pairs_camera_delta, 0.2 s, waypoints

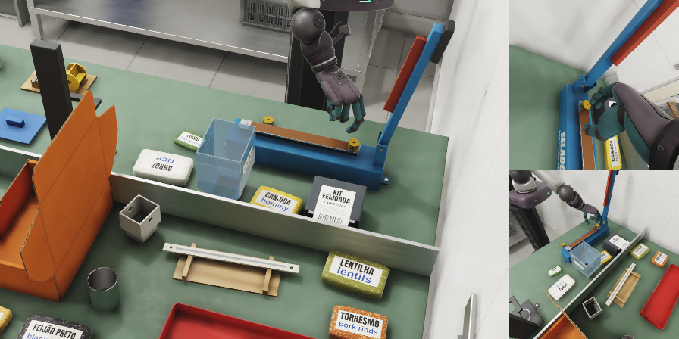R 204 -112 1659, -2 78 63, 71 46 -54, 40, tips 15 19 124, 24 74 125, 6 74 126, -10 40 66, -21 40 59. Base. Camera 2055, 4 -70 -71

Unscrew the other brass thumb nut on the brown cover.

position x=+29 y=+24 z=-10 rotation rx=+5.5 ry=+0.1 rz=+0.1 grip=+1 thumb thumb_x=+0 thumb_y=+0 thumb_z=+0 index index_x=+0 index_y=+0 index_z=+0 middle middle_x=+0 middle_y=+0 middle_z=+0 little little_x=-1 little_y=+0 little_z=+0 | base forward=+0 left=+0 turn_left=+0.0
